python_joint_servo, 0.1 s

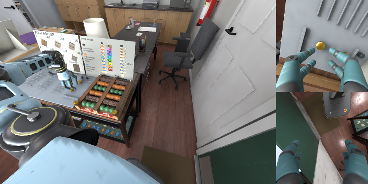R joints 121 84 -91 131 113 -110 -29, 316 -300 264, 0 0 -100, 16 99 0, 112, tips 19 -66 131, 19 66 131, -19 66 131, -19 -66 131. L joints 76 101 -92 67 -81 76 5, 275 703 55, 0 0 -100, 77 64 0, 33, tips 19 25 131, 19 -25 131, -19 -25 131, -19 24 131. Torso joints 612. Base. Head 33 49. Camera 117 44 549, 55 36 -75, 55 -84 0
right.servo_j([2.120, 1.467, -1.589, 2.293, 1.979, -1.918, -0.513])
right.gripper.move(0.112)
right.move_thumb(0.019, -0.066, 0.131)
right.move_index(0.019, 0.066, 0.131)
right.move_middle(-0.019, 0.066, 0.131)
right.move_ring(-0.019, -0.066, 0.131)
left.servo_j([1.324, 1.760, -1.612, 1.175, -1.418, 1.325, 0.089])
left.gripper.move(0.033)
left.move_thumb(0.019, 0.025, 0.131)
left.move_index(0.019, -0.025, 0.131)
left.move_middle(-0.019, -0.025, 0.131)
left.move_ring(-0.019, 0.024, 0.131)
torso.move(0.612)
base.move(0.000, 0.000, 0.000)
head.move(0.579, 0.850)

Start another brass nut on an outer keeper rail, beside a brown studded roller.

left.servo_j([1.308, 1.753, -1.648, 1.168, -1.393, 1.280, 0.080])
left.gripper.move(0.035)
left.move_middle(-0.019, -0.027, 0.131)
left.move_ring(-0.019, 0.025, 0.131)
